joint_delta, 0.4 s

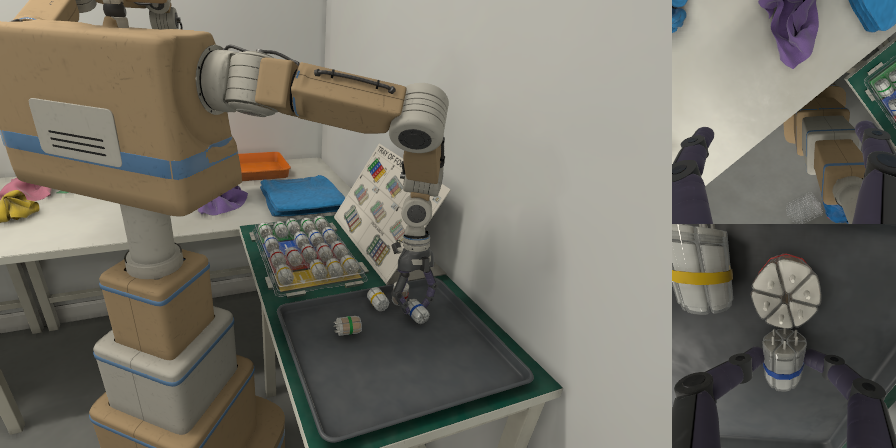R joints 68 83 -118 89 -50 -9 142, 160 -611 36, -14 -14 -98, 71 -71 0, 33, tips 0 -25 145, 0 25 146. L joints 125 24 -111 90 -84 31 -117, 413 228 373, 0 0 -100, 0 -100 0, 126, tips 0 75 146, 0 -74 147. Torso joints 610. Base. Camera -632 -662 634, 85 28 -45, 34 -94 5

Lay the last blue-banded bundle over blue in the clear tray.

R533580538592471440250485t500512497i500484495 B500500500
